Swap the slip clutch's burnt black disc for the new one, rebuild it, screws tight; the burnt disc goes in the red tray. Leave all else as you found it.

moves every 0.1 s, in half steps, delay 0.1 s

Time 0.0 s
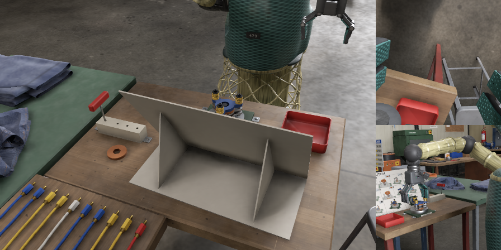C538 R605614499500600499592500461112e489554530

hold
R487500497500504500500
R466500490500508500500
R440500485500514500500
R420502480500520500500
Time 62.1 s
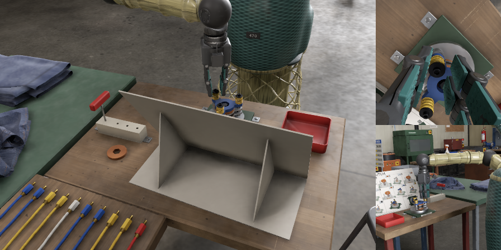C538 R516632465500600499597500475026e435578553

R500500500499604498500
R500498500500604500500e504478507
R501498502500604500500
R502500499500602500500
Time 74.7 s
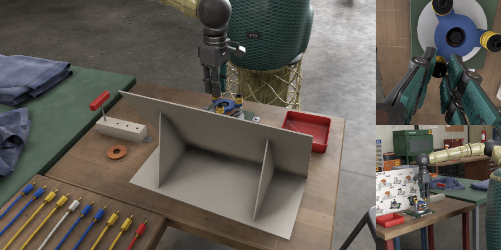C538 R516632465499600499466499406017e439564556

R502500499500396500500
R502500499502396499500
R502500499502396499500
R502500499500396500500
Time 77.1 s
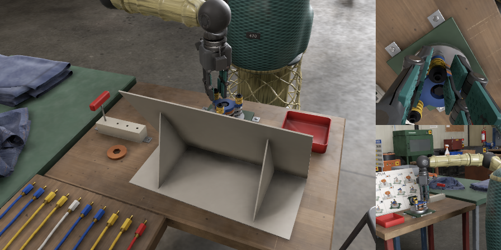C538 R516635465500600499596500528026e434583552

R500498500500500500474
hold
hold
hold
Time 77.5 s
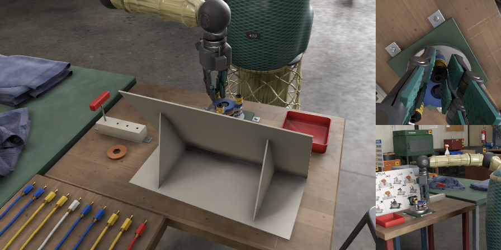C538 R516635465500600499596500528018e434583552

hold
hold
R500478500
R501458502500506500500
R498448509500528500500e502476508
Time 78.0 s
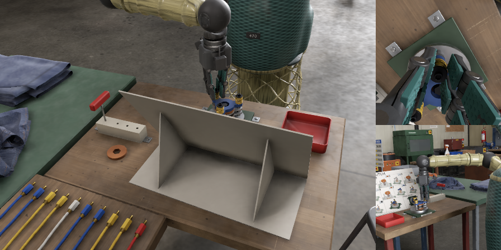C538 R516630465500600499597500526018e434581553

R492452515500552500500
R487468520500576500500
R486488526500592500500
R485502527500598500500
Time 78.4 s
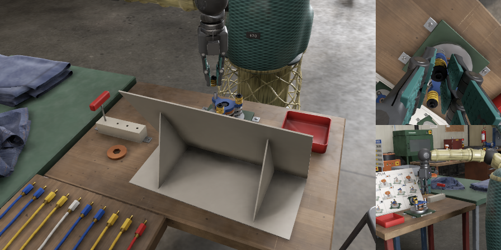C538 R513623469500600499596500472018e433574558

R485510529502600499500
R485520527502600499500e483488528
R485532527500600500500
R483540528500600500500
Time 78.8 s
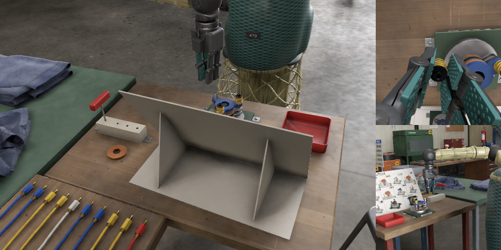C538 R510627475500600499558500418018e429571564

R485542529500600500500
R487542528500600500500
R485542527500598500500
R485542527499598498500e486498525
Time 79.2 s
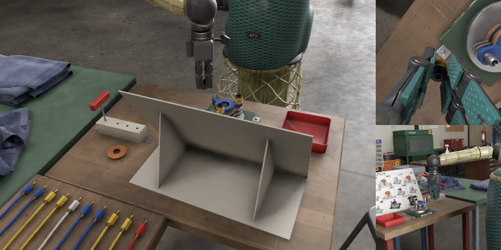C538 R506638482499600499476499403018e426568570

R486540526500594500500e485500523
R487538522500580500500
R490536517500562500500
R494534510500538500500
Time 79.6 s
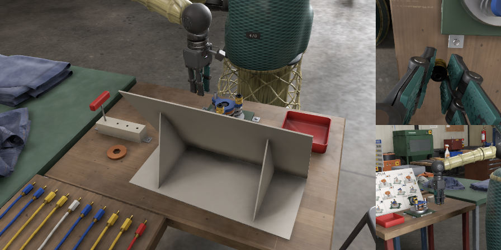C538 R503647486500600499425499434018e424568574

R497532505500520500500
R501530502
R501528502500502500500
R500516500
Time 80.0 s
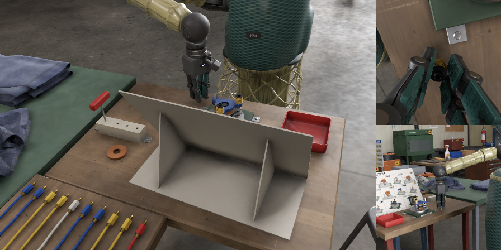C538 R503653487500600499419500441018e424570573

R500504500500500500514
hold
hold
hold
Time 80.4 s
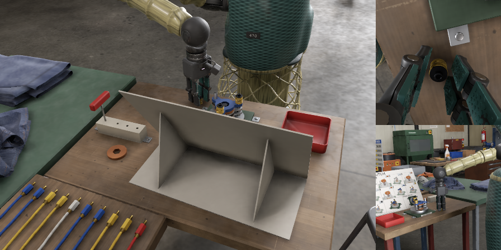C538 R503654487500600499419500441032e424570573

hold
hold
R502476499
R503450495500508500500
R507430481500538500500
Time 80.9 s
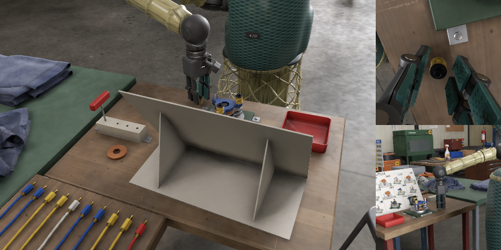C538 R503647486500600499416500447032e424567574

R514422467500570500506
R517420456500592500500
R518424452500604500500e551440482
R520438451500608500500e554446479
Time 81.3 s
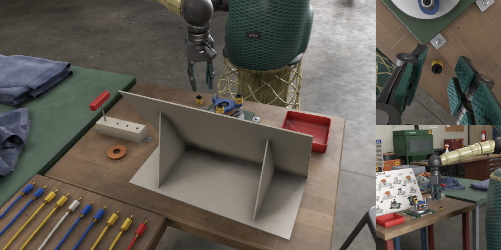C538 R507630477500600499401500516038e433555571

R519456449500610500500e558448476
R519476449500608500500e559454474
R519490449501608502500e561458471
R517500450499608502500
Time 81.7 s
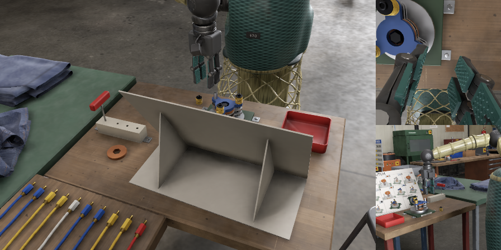C538 R511625465500600500445500583038e447544565

R519502449498608501500
R520500451498608501500
R517500450498608501500
R518500452498608501500
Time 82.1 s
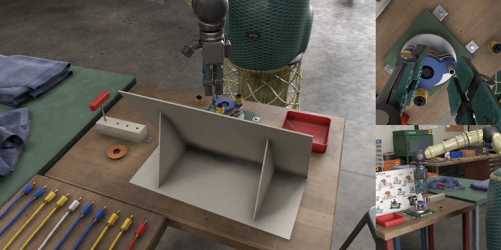C538 R515626456500600500514500599038e462537558

R518502454498602501500
R516508460498584501500
R511518470500564500500
R504528484500536500500
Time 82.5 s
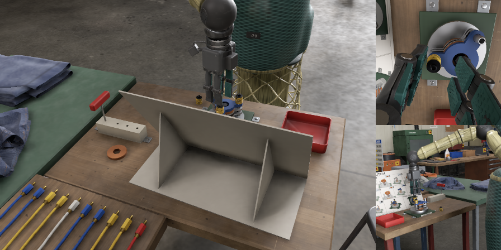C538 R518628447500600500571500570038e475533552

R501532496498512501500
R500522500498502501500
R502506499
hold
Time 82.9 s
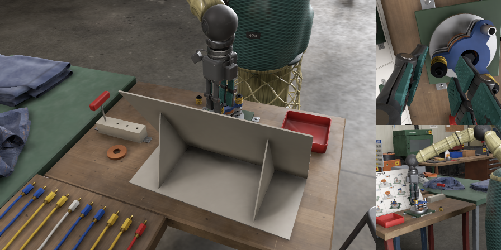C538 R518632446500600499575500566038e476534551

hold
R500500500500500500462
hold
hold
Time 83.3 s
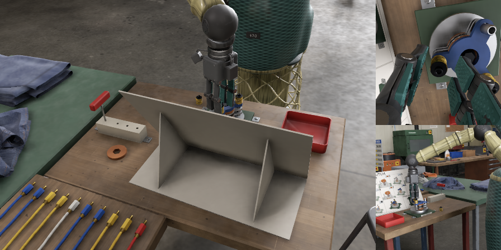C538 R518632446500600499575501566024e476534551

hold
R502500499500492500500
R502500499500454500500
R502500499500412500500
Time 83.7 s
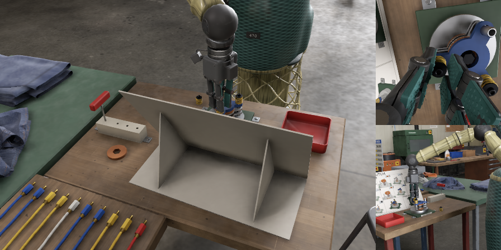C538 R518632446500600499565501576018e474536551

R502500499500392500500
R502502499501390498500
R502502499501390498500
R502502499499390498500
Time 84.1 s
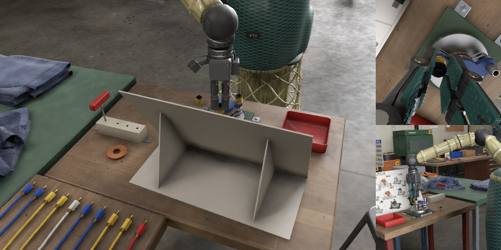C538 R518632446500600500478500598017e464545549

R502502499500388500500
R502502499500390500500
R502502499499392498500
R502502499501394498500
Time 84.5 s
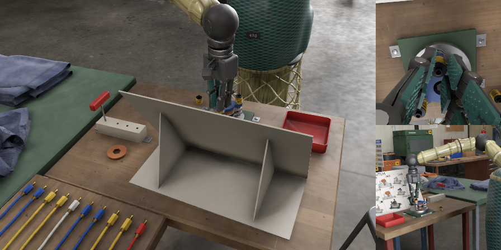C538 R518632446500600499414500550017e457554547

R502502499500396500500
R504502499500394500500
R504502499499394498500
R504502499501394498500
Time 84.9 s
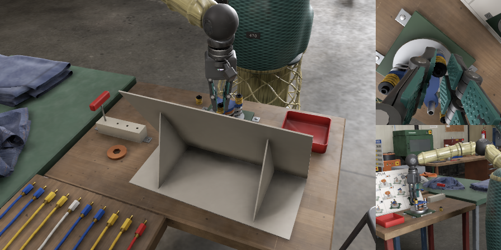C538 R518632446499600499403499474017e453561546

R502502499502394499500
R504502499500396500500
R504502501499396498500
R504502501499396498500
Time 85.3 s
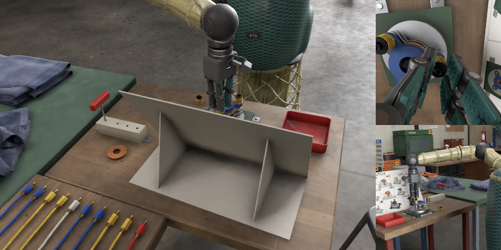C538 R518632446499600499443499418017e449568544

R504502501500394500500
R504502501502394499500
R504502501502396499500
R504502501499396498500
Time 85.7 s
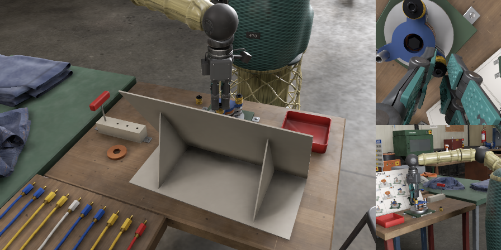C538 R517632446499600499527499404017e447574543

R504502501501394498500
R504502501502394499500
R504502501500394500500
R504502501500394500500
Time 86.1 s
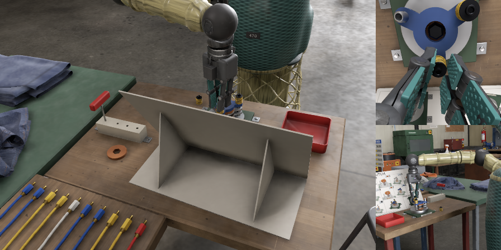C538 R517632446500600499588500452017e446579542

R504502501502394499500
R504502501502394499500e494532493
R504502501500402500500
R504502501499440498500
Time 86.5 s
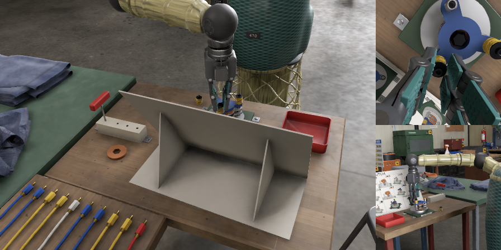C538 R517632446500600499598501518017e445584541

R504502501500478500500
hold
hold
R502500499
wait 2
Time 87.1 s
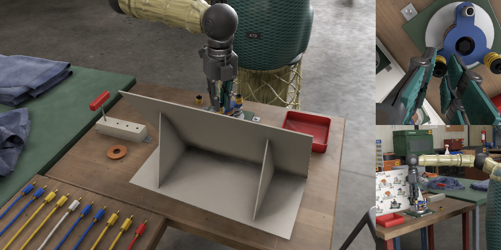C538 R517632446499600499596501527017e445585541

hold
R500500500
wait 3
R502500499500500500510
R502500499500500500509
hold
hold
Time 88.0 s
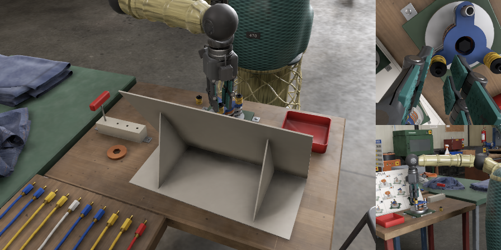C538 R518632446499600499596501527026e445585541

hold
R501500502500526500500e504470507
R502500501499568498500e509452510
R504498501499592498500
R502500499500600500500
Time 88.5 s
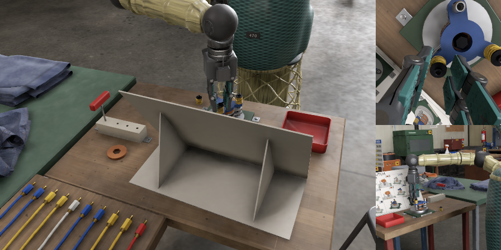C538 R518632446500600499600500494026e446578542

R498500501500604500500
R500500500500604500500
R500498500500604500500
R502500499500604500500
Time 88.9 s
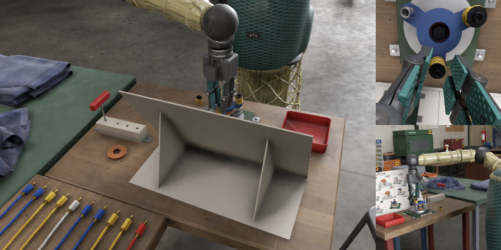C538 R518632446500600499567500425026e448572544

R502500499500604500500
R501498502500604500500
R500498500500604500500
R500498500498604501500
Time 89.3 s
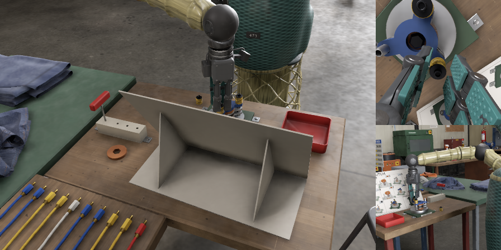C538 R518632446500600500493500400026e451566545

R500500500498604501500
R501498502500604500500
R500498500499604498500
R500498500500604500500
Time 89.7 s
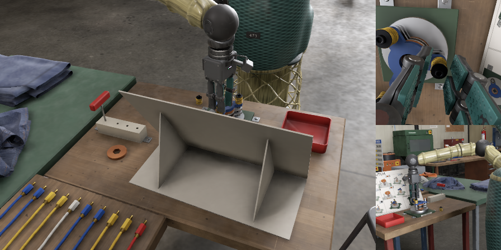C538 R518632446500600500424499435026e454559546

R500500500500604500500
R502500499500604500500
R500498500498606501500
R501498502498602501500
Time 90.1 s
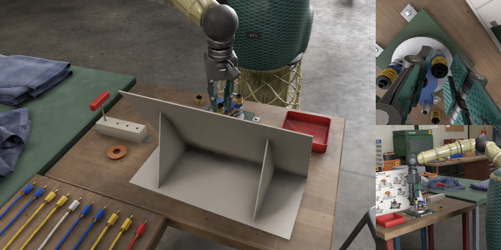C538 R518632446500600500400500509026e459551548

R501498502500596500500e518476505
R500498500500594500500
R499500498500600500500
R502498501500606500500
